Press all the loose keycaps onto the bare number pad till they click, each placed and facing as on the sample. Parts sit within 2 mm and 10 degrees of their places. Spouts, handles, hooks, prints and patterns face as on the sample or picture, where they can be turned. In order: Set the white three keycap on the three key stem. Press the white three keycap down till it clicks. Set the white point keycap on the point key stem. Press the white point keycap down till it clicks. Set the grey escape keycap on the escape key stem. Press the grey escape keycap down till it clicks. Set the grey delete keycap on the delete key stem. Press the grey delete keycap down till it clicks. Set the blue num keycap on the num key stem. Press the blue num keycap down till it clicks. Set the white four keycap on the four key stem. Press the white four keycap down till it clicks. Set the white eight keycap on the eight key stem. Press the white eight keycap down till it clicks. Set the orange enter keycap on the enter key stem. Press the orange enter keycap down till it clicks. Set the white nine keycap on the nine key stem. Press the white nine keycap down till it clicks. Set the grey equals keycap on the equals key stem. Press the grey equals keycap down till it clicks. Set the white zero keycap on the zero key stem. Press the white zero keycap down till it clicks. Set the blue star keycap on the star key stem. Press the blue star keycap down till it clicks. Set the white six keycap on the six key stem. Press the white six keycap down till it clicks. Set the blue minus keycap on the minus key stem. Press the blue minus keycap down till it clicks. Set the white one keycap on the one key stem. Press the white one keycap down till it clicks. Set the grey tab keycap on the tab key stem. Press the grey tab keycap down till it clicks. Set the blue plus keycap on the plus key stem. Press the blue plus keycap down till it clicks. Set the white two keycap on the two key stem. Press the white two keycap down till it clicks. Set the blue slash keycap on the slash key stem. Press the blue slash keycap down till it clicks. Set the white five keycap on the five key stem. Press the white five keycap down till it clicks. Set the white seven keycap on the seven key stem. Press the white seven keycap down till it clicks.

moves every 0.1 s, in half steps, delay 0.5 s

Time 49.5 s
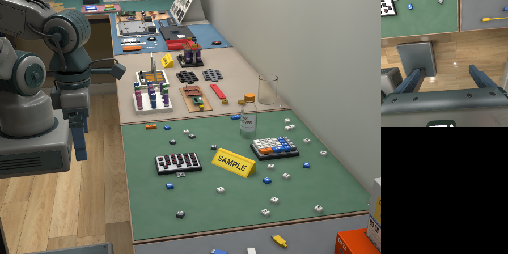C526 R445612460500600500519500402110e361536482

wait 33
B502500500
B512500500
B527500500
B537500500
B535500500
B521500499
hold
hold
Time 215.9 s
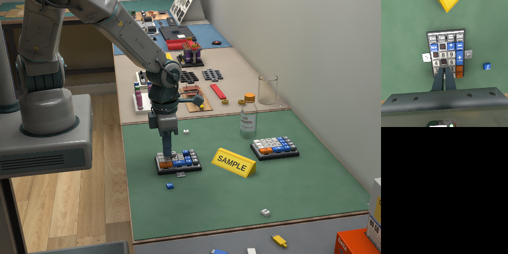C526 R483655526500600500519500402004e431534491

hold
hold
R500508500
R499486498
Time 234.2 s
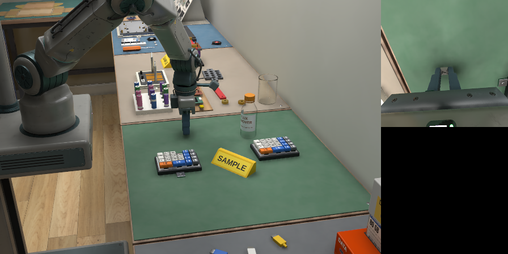C526 R495663574500600500511500401016e467545516

R498462487500514500500
R497466472500530500500
R496476458500544500500
R494488442500558500500
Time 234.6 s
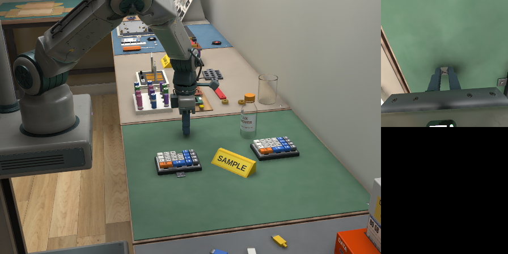C526 R495662574500600500511500401016e466544516

R493494433500570500500
R492498429500574500500
R492500429500574500500
R494500428499574498500
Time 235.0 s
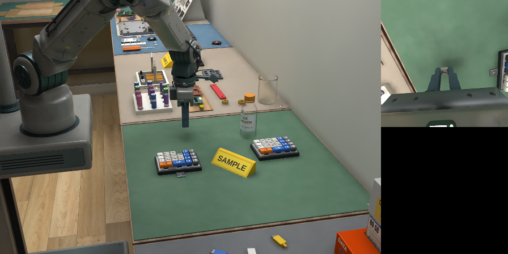C526 R495655572500600500503500400016e460539514

R491500427499574498500
R491500430500572500500
R493500433500568500500e473494483
R497504445498556501500e483500480
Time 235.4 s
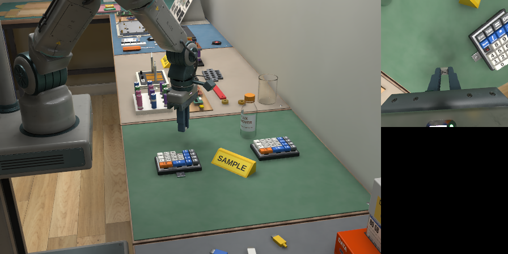C526 R494653558500600500453500412016e451533511

R496510458498544501500e492506479
R497512475500526500500e496510481
R499508488500512500500e498510484
R499504496500504500500e501506492
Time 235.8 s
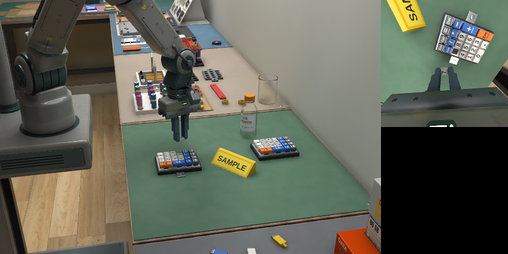C526 R492653542500600500414501449016e443528509

Re500502497
hold
hold
R501500502
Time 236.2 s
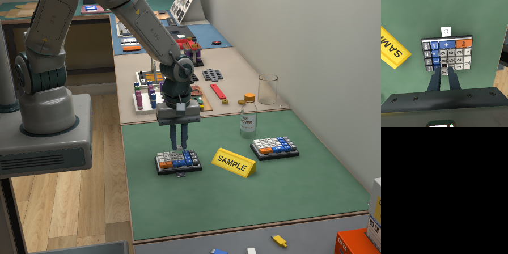C526 R491655533500600500402500481016e441529505

R501504502
R500506500
R500508500
hold
hold
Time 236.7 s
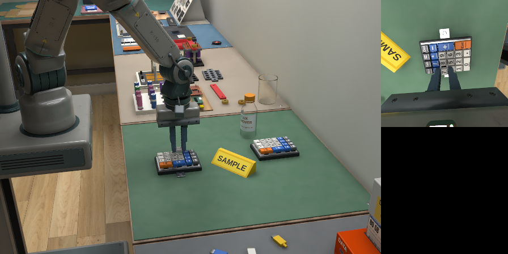C526 R491655532500600500402500482016e441530504

hold
R500500500500500500510
R500500500500500500505
hold
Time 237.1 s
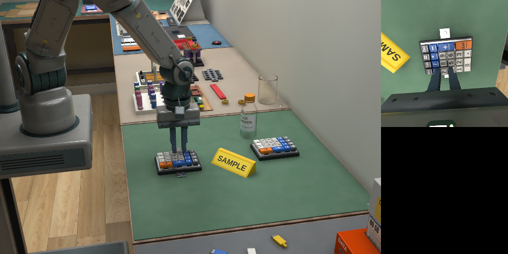C526 R491656532500600500402500482016e441531504

hold
hold
hold
hold
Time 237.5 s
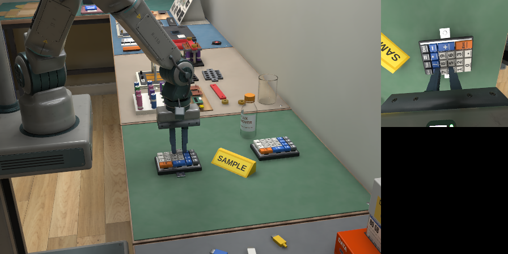C526 R491656532500600500402500482026e442531504

R500496500
R500490500500500500486
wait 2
R500500500
R500502500
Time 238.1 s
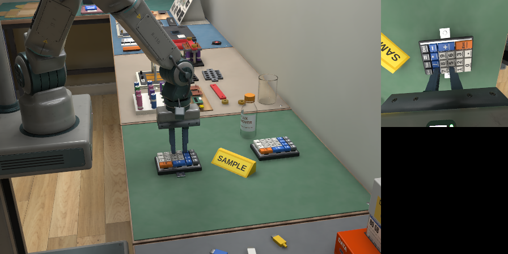C526 R491656532500600500402500482021e442531504

R500508500
R500518500
R500526500e518520487
R498534501e519528476
R498534501e519528479
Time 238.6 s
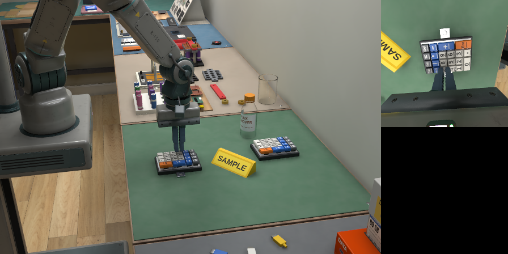C526 R491655532500600500402500482004e441530504

hold
hold
R500508500
R499482498
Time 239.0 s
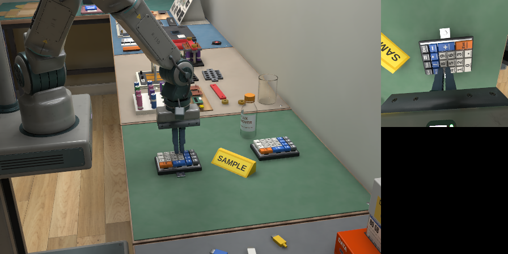C526 R491657532500600500402500482004e442531503

R498462497
R495446494500500500540
R495428484500500500540
R495412476500500500540
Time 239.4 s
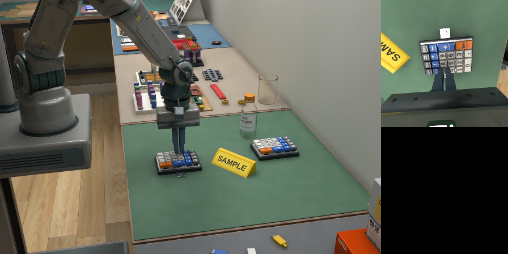C526 R491657532501600499402501482004e442532501

R491426474500500500540
R492456479500500500540
R497482485500500500512
R497494492
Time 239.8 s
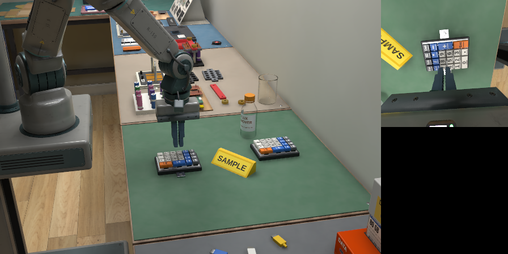C526 R491650532500600500402500482008e436529501

hold
hold
hold
hold
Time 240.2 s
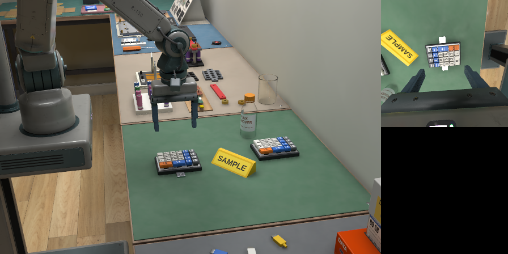C526 R489635527500600500402500482088e423523503

hold
hold
hold
hold
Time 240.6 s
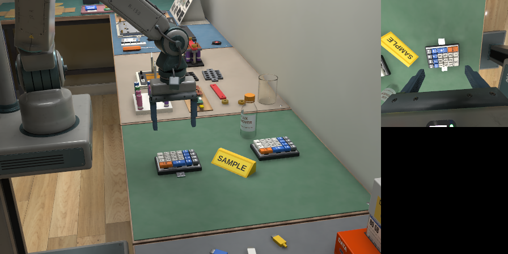C526 R489634526500600500402500482090e422522503

hold
hold
hold
hold
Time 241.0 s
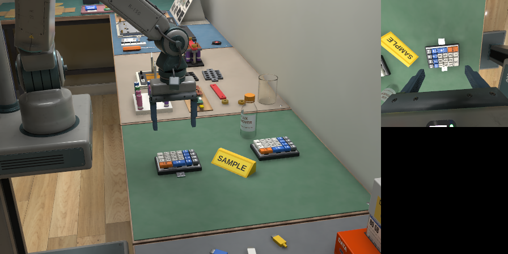C526 R489635526500600500402500482090e422522503

hold
hold
hold
hold
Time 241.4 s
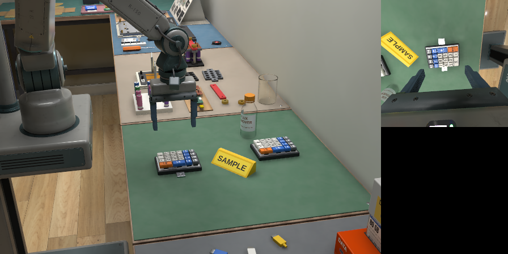C526 R489635526500600500402500482090e422522503

done
